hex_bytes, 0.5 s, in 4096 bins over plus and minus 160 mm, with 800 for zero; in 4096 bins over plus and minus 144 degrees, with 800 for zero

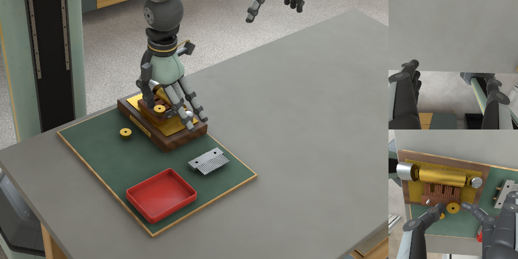R -12 749 940, 2 100 -1, 80 -2 -60, 32, tips 0 -26 145, 23 101 131, 0 24 147, -23 102 129. L 255 652 1242, 0 100 0, -80 0 -60, 126, tips 0 76 145, 23 -74 147, 0 -74 147, -23 -74 147. Base. Camera 830, 6 65 76, 100 -8 0

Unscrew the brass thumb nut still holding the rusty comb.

8008008008007FF7E8D0680082D7FC8008008008007B7801800800800800800800800800800000800800800800800800800800800800800800800800800
